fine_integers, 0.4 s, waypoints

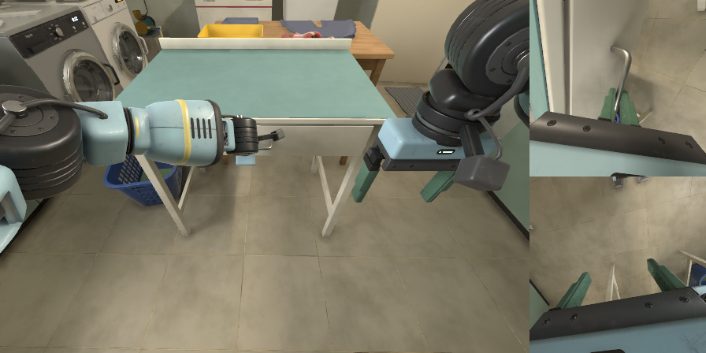R 443 -202 884, 0 0 -100, 0 100 0, 100. L 746 49 716, 69 0 -73, -73 1 -69, 10. Base. Head 0 48. Camera 237 0 1150, 67 0 -74, 0 -100 0
44285,-20165,88386,72,-31412,-25,9987,74556,4865,71633,-17717,17855,-7099,966,0,0,0,5,8391

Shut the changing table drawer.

44389,-20182,88327,71,-31399,-29,9987,75885,4864,71427,-17583,17881,-7163,0,-1,1,0,5,8395
